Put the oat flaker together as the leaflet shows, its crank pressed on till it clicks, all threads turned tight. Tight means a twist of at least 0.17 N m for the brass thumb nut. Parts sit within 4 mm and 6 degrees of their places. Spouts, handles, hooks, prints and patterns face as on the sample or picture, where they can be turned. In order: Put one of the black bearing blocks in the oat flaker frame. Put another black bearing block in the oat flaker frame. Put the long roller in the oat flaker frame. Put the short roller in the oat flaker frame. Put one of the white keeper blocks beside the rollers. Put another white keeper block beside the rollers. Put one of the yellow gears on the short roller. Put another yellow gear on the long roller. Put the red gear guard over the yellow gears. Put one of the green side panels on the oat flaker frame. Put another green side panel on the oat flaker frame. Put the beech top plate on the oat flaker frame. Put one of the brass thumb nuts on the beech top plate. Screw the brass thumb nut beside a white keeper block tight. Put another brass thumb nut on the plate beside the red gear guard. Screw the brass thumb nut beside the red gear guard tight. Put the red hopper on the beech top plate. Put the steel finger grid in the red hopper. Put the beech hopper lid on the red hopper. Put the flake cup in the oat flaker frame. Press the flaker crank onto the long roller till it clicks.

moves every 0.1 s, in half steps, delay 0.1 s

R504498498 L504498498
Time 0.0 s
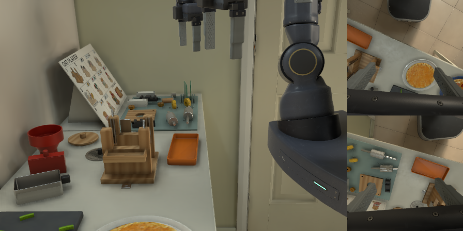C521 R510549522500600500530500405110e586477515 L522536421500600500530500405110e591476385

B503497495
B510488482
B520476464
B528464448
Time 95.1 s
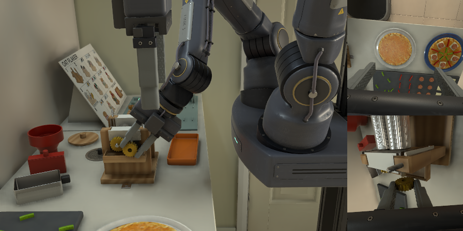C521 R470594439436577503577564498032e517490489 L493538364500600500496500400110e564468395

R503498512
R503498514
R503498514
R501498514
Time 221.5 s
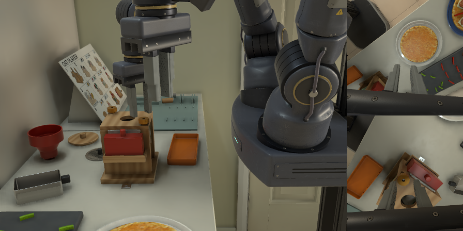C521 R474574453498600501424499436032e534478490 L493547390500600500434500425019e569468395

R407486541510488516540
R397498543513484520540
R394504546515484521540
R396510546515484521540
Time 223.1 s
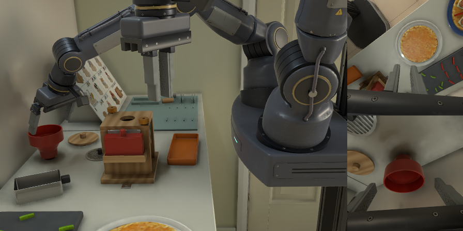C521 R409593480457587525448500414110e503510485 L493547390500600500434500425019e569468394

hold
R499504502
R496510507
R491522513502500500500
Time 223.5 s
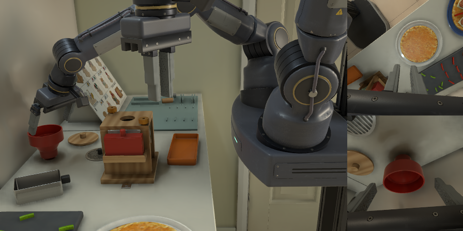C521 R409594481457587525448500414110e503511486 L493547390500600500434500425019e569468395

R487532515502502501500
R484540518
R483536514
R488528511
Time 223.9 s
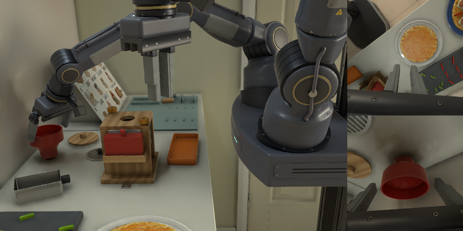C521 R405601484457586527447500415110e499517486 L493547390500600500434500425019e569468395

R493518506
hold
R501500504
hold
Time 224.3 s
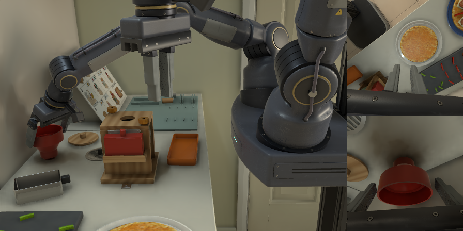C521 R404604484457586527448500415110e498520486 L493547390500600500434500425019e569468394

R500498502500500500483
R502498501
hold
hold
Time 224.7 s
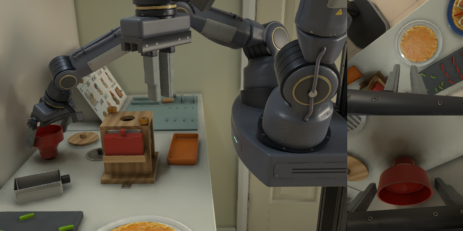C521 R404604484457586527448500415110e498520487 L493547390500600500434500425019e569468394

hold
hold
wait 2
R502486501
R502468500
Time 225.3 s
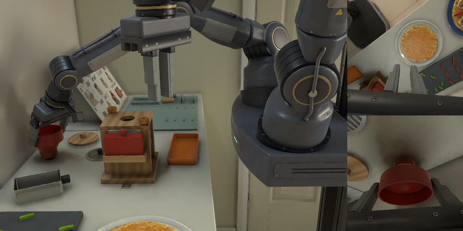C521 R404603484457586527448501415095e498519487 L493547390500600500434500425019e569468394

R507440494
R514418488
R529406477
R544408469
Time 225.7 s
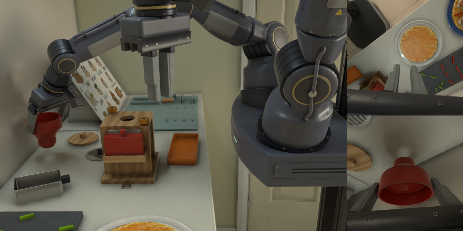C521 R406589482457586527448500415095e502510487 L493547390500600500434500425019e569468394

R559416461
R567426463
R578436465
R584442465
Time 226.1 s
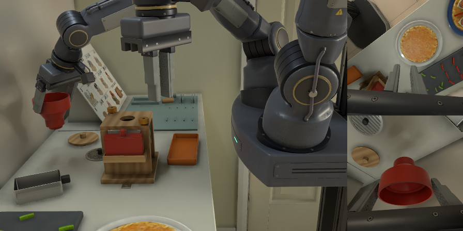C521 R419573474457586527448500415095e515496483 L493547389500600500434500425019e569468395

R591450468
R596456471
R601462474498502499500
R602468478
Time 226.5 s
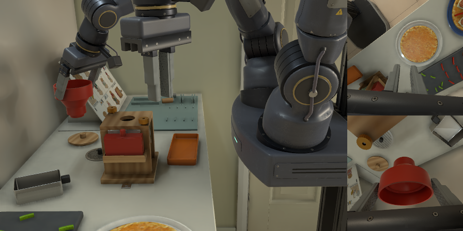C521 R439564467457586526447500415095e531485482 L493547390500600500434500425019e569468395

R604476481
R603484485
R600496488
R591506493
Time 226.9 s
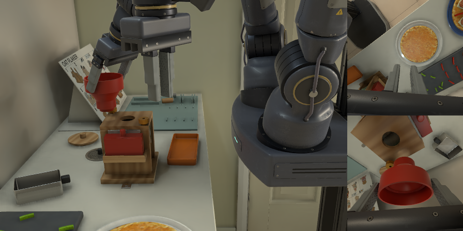C521 R460561463457587526447499415095e547477483 L493547390500600500434500425019e569468395

R561518498
R527524500
R506518501
hold
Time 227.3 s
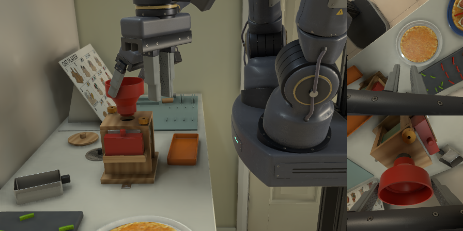C521 R467565463458587526447500415095e552476482 L493547390500600500434500425019e569468395

hold
hold
R503500503
R501504504502500501500
R501508504
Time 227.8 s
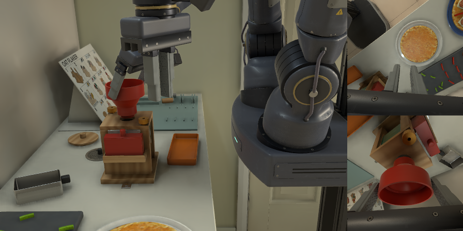C521 R467565463458587527447500415095e551476482 L493547390500600500434500425019e569468395

R502512501
R503514503
R503514503
hold
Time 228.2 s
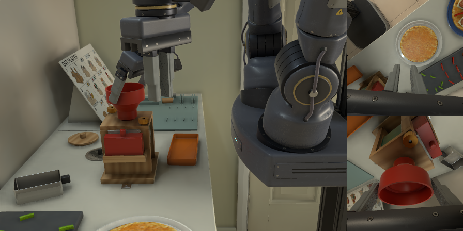C521 R467568463457586527447500415095e551477480 L493547390500600500434500425019e569468395

hold
R502498501
hold
R502498501500500500507
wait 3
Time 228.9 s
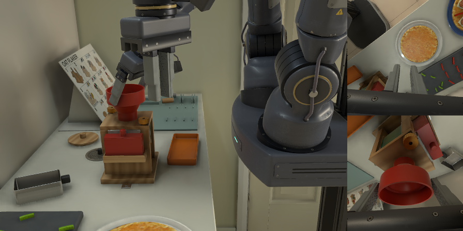C521 R468569463457586527447500415102e551477480 L493547390500600500434500425019e569468395

R502496501
R508486498
R515472494
R526450488
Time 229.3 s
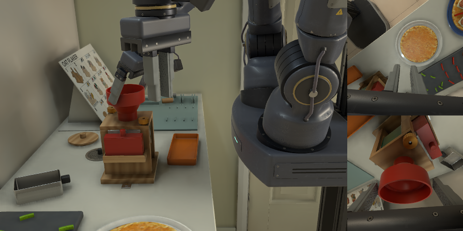C521 R469566462457586527447500415102e552476481 L493547390500600500434500425019e569468395

R530432487500498498500
R512418499498494492500
R488416519499488486460
R455442544498484482460
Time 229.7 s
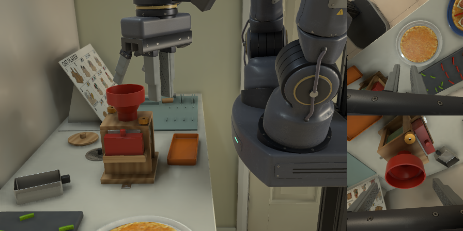C521 R471550461461589525451502413102e554472490 L493547389500600500434500425019e569468395

R434482561497480478460
R425522565497480478500
R429546562497480478500
R435568557495478479500
